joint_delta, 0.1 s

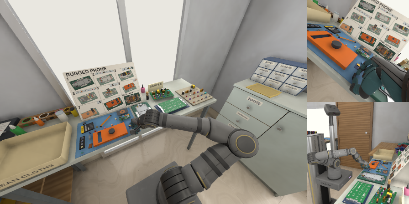R joints 99 65 124 142 -72 55 60, 376 58 859, 1 25 -97, 100 5 2, 4, tips 15 27 90, 16 50 92, 6 37 57. Torso joints 368. Base. Camera 15 119 1352, 69 -35 -63, -46 -89 0

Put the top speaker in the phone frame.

R533591457513521451482496t500502499i500497499m500500500 B500500500
